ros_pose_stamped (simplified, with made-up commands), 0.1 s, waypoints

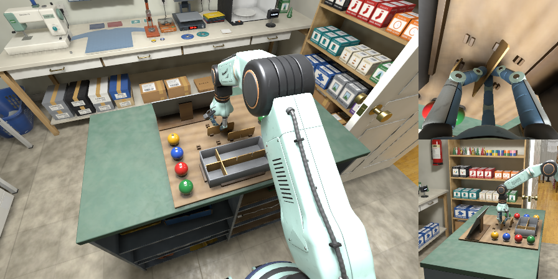R 608 -42 916, -1 0 -100, 100 1 -1, 6, tips 0 -11 147, 10 6 147, -8 6 147. Base. Camera 45 187 1536, 62 -19 -76, -30 -95 0
pose: {position: {x: 0.6083, y: -0.0417, z: 0.9162}, orientation: {x: -0.704, y: -0.710, z: 0.003, w: 0.001}}
gripper: {position: 0.0057}
thumb: {thumb_x: 0.0000, thumb_y: -0.0114, thumb_z: 0.1471}
index: {index_x: 0.0095, index_y: 0.0056, index_z: 0.1472}
middle: {middle_x: -0.0084, middle_y: 0.0056, middle_z: 0.1475}
base: {forward: 0.0000, left: 0.0000, turn_left: 0.000}

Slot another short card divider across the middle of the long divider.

pose: {position: {x: 0.6084, y: -0.0417, z: 0.9190}, orientation: {x: -0.701, y: -0.713, z: 0.005, w: 0.001}}
gripper: {position: 0.0000}
thumb: {thumb_x: 0.0000, thumb_y: -0.0080, thumb_z: 0.1453}
index: {index_x: 0.0052, index_y: 0.0030, index_z: 0.1453}
middle: {middle_x: -0.0040, middle_y: 0.0024, middle_z: 0.1450}
base: {forward: 0.0003, left: -0.0003, turn_left: 0.000}
